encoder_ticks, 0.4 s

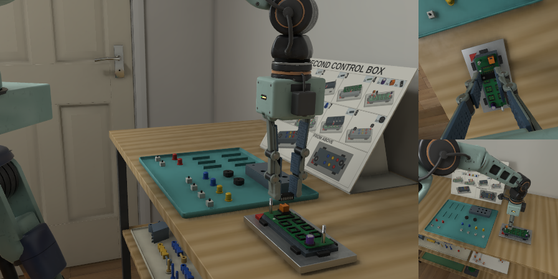R joints -16 55 -18 75 18 53 47, 632 55 87, 0 0 -100, 79 61 0, 27. Torso joints 398. Base. Camera 708 -655 338, -28 93 -24, 96 29 0
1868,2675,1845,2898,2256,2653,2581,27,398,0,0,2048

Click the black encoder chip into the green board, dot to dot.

1871,2699,1851,2897,2261,2630,2579,0,398,0,0,2048
